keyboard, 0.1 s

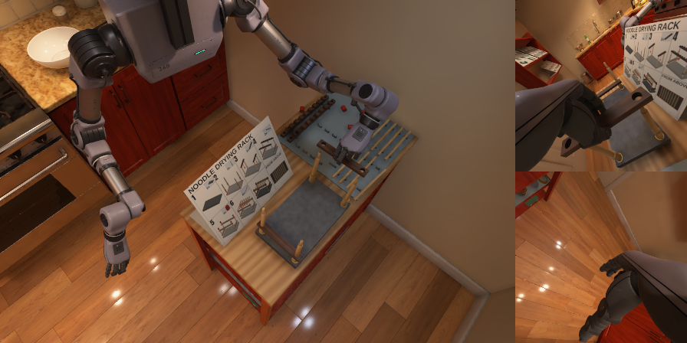R -507 1158 338, -61 79 7, 44 41 -80, 96, tips 15 -12 123, 26 105 124, 5 106 125, -16 106 122, -40 102 103. L 292 938 615, -9 99 -9, 66 13 74, 22, tips 15 -29 124, 22 -66 125, 5 -66 125, -12 -42 56, -28 -39 51. Base. Camera 1204, 0 86 51, 100 0 0

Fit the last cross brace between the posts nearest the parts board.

L> a3 f1 s4 x15
